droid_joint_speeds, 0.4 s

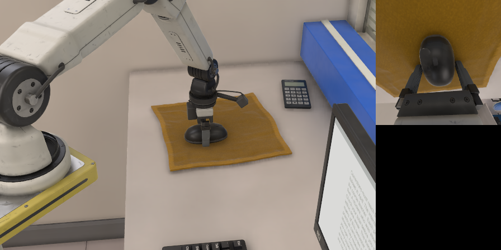R joints -7 72 74 0 33 51, 630 66 20, 0 0 -100, -69 -72 0, 68. Camera -187 -602 758, 62 55 -56, 65 -76 -3

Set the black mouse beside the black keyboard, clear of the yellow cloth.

[0.00, 0.02, -0.02, 0.00, 0.00, 0.00, 0.06]
